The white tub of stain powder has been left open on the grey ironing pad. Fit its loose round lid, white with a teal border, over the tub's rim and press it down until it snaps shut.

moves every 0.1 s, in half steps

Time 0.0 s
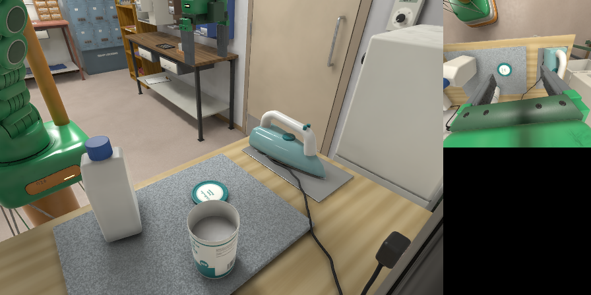C534 R490541408500600500572501569094e425461411

hold
R498506490
R496518476
R493538463
R491560454
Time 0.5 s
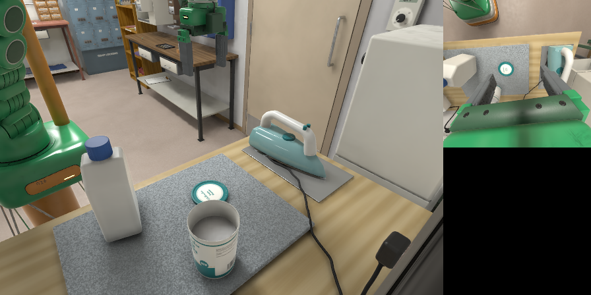C534 R489546403500600499572501569094e425462407

R490574451
R492582452
R490584451
R492586452
R490588455
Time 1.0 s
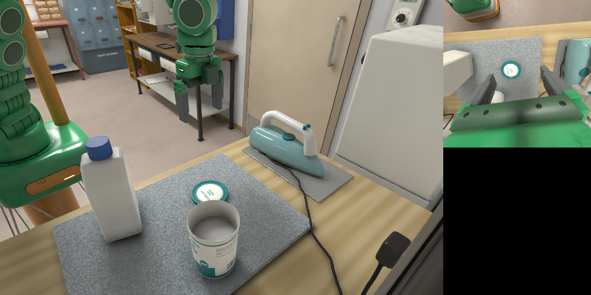C534 R486571388499600500572500569094e428471397

R492588456
R493590459
R492592461
R495588469
R493580477
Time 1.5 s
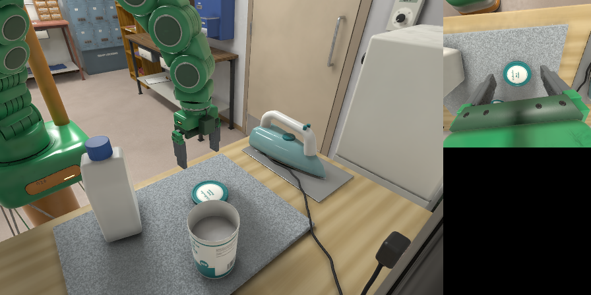C534 R484596378499600500572501569094e434484388

R496562485
R498544490
R501526494
hold
hold
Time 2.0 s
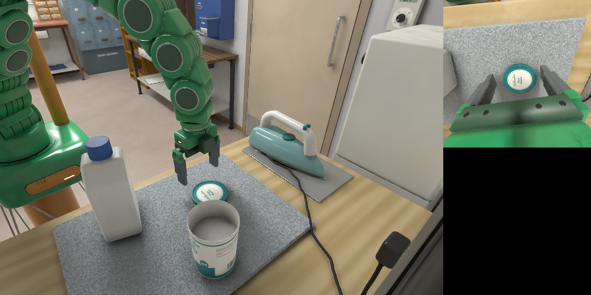C534 R484605376500600500572500569094e437490386

R500502500
R501516498
R502530496
R502536496
R501534498
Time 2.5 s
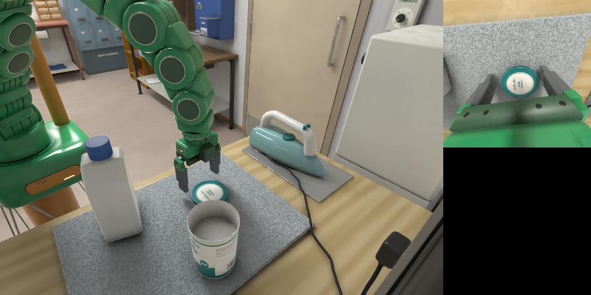C534 R484611376499600500572501569094e440494385

R500530500
R501524498
R504516495
R505510494
R509504491
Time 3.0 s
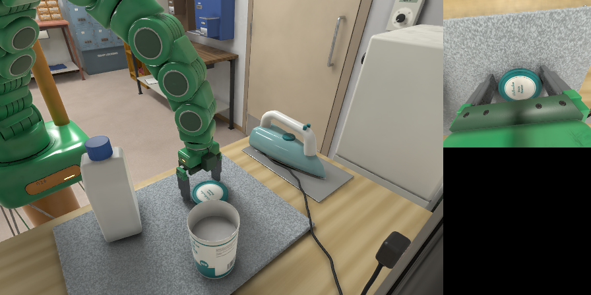C534 R485616375500600500572500569094e443498384

R510500489
hold
hold
R502500501501502498494
hold
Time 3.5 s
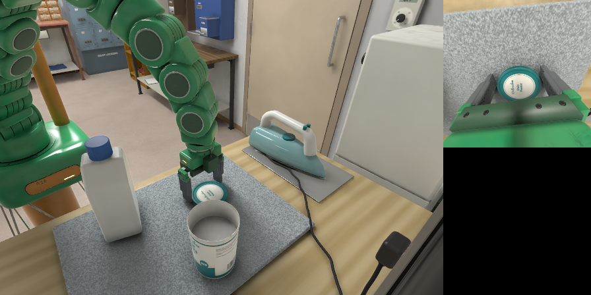C534 R487616374500600500572500569093e443499383

R500500500500500500500
hold
R500500500500500500504
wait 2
R501484498e490490493
R499464497
R501442494
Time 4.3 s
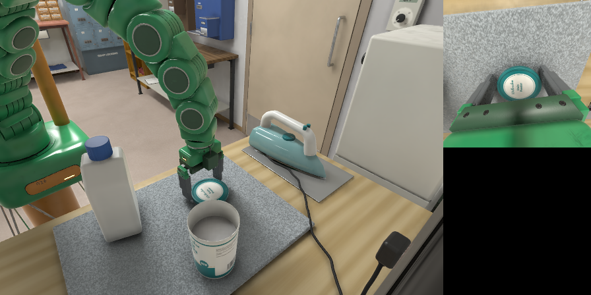C534 R486613373500600500572500569093e441497382

R502426486
R501420474498500499500
R502420463496500498500
R505424449495500496500
R505430438494500495500
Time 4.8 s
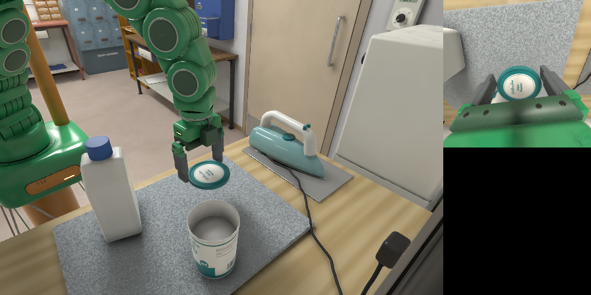C534 R487592365502600498572500569093e433484379

R507440426492500494500
R506452419492500494500
R507464412492500494500
R508472410493500492500
R507480417493500492500
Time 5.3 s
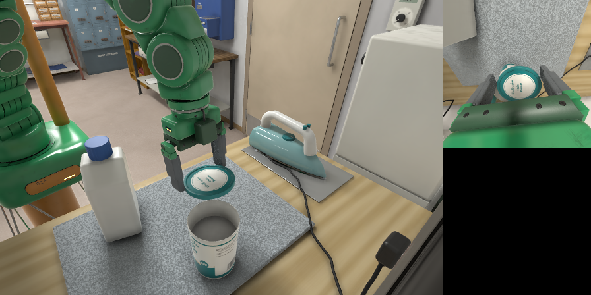C534 R489579342508599492572500569093e428481369

R506488427494500495500
R504496446495500497500
R503500461495500497500
R502500481
hold
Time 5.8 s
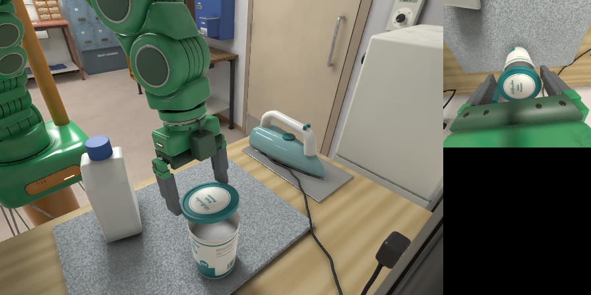C534 R490578329512599487572500569093e428482363

hold
R501516503
R503534504
R501536503
R499530502
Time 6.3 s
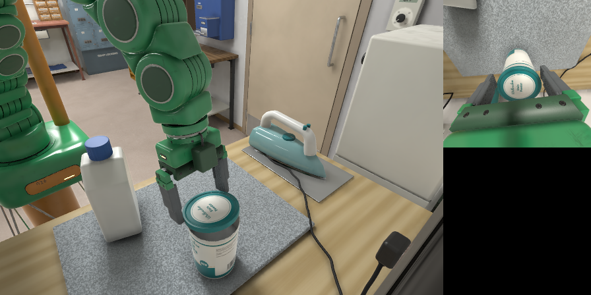C534 R490583330511599487572501569093e429485363

R500520500
R500512500
R504504497
R504500495502500501500
R504500495505500504500
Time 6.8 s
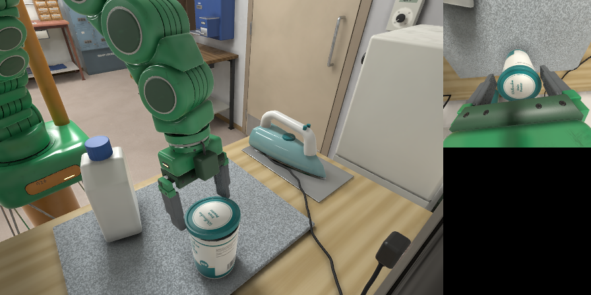C534 R491586329511599488572500569093e431487362

R504502495508500506500
R503502495509500509500
R503502495509500509500
R504504497510500511500
R501504498510500511500
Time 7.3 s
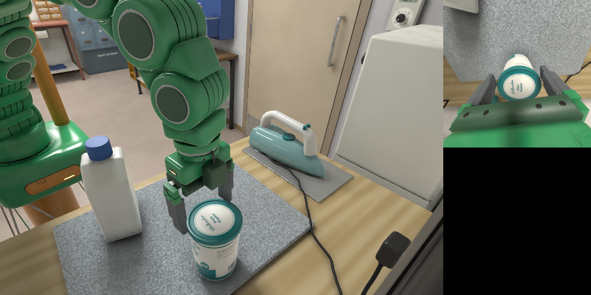C534 R492587328502600498572500569093e436491358

R500504500
R497506501502500501510
hold
R499502502
R498498504
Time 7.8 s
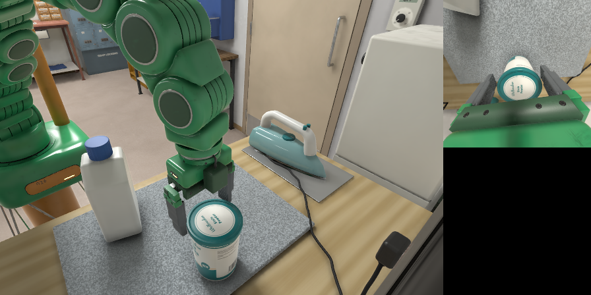C534 R491588328500600500572500569094e437492356

R496498503
hold
R499500502
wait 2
R497482501
R500468500500500500494
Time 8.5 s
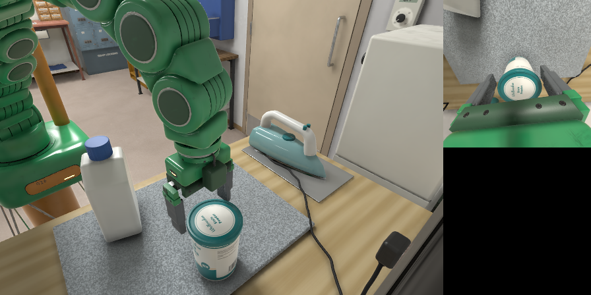C534 R491586329500600500572500569094e436491357

R512472488
R524484474499500502494
R527496471
R522510477500500500494
R513512486
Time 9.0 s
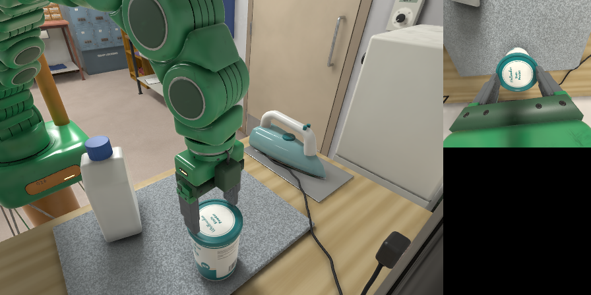C534 R496583324500600500572500569076e441494355

R504512495500500500497
R500516500
R497518501
R497518501
R497524501
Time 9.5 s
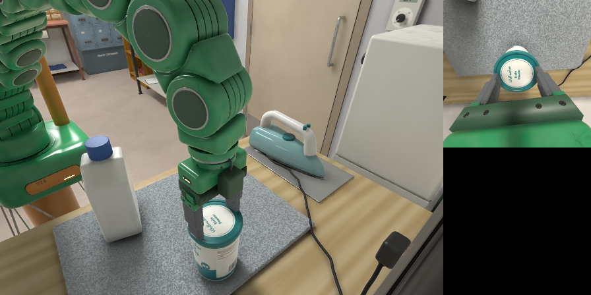C534 R497585323500600500572500569073e442496355

R497528501
R497532501
hold
hold
R497534501
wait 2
R497512501
R497490501500500500521
R497458501
R500426500
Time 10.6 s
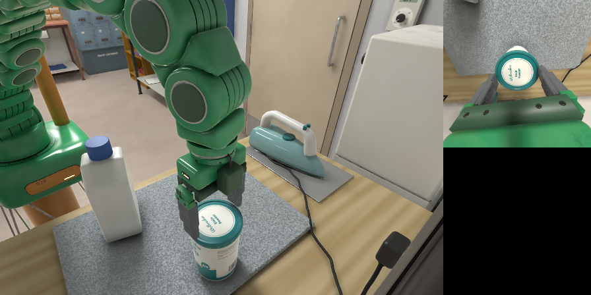C534 R497584323500600500572500569087e441494355

R500420500
R500428500
R500444500
R500464500
R500482500
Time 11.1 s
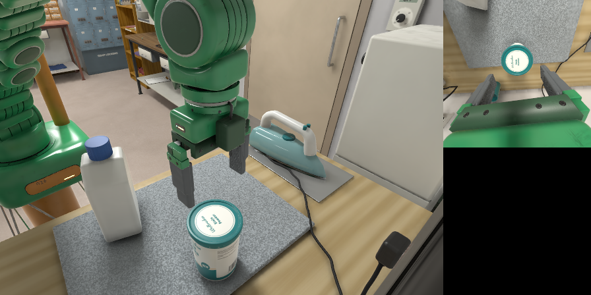C534 R497565323500600499572500569094e440487357

hold
hold
hold
hold
hold
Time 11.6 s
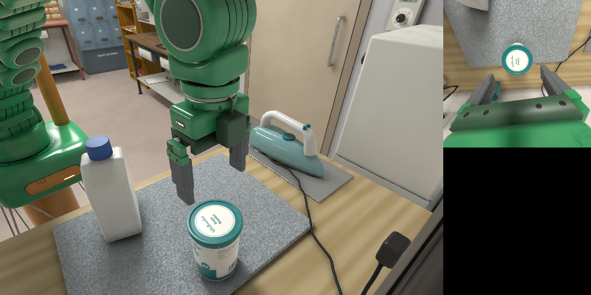C534 R497564323500600500572500569094e440487357

hold
hold
hold
hold
hold
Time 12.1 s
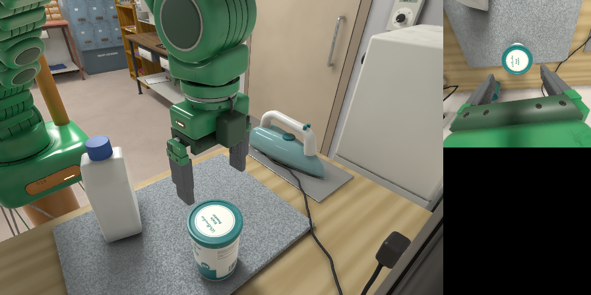C534 R497564323500600500572500569094e440487357

done
